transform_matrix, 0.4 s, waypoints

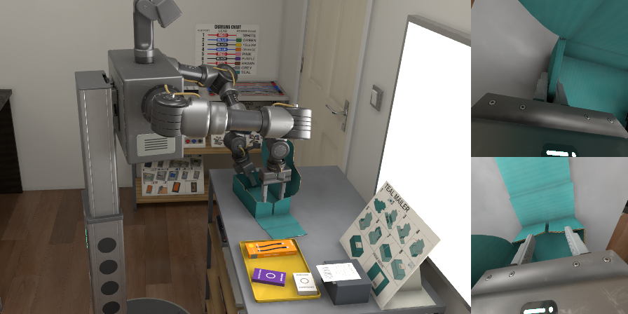R 493 -84 882, 0 0 -100, -100 -4 0, 60. L 502 136 833, 43 2 -90, 4 -100 0, 9. Base. Camera -245 -1581 1821, 33 84 -43, 94 -34 5
right matrix: 0.038 -0.999 0.003 0.493 -0.999 -0.038 0.005 -0.084 -0.005 -0.003 -1.000 0.882; gripper: 0.060
left matrix: 0.902 0.039 0.429 0.502 0.036 -0.999 0.017 0.136 0.429 0.000 -0.903 0.833; gripper: 0.009
base: 0.000 0.000 0.000

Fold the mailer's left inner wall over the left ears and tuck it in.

right matrix: 0.221 -0.975 -0.004 0.499 -0.975 -0.221 0.002 -0.108 -0.003 0.004 -1.000 0.902; gripper: 0.056
left matrix: 0.907 0.040 0.419 0.504 0.035 -0.999 0.018 0.137 0.419 -0.002 -0.908 0.803; gripper: 0.008
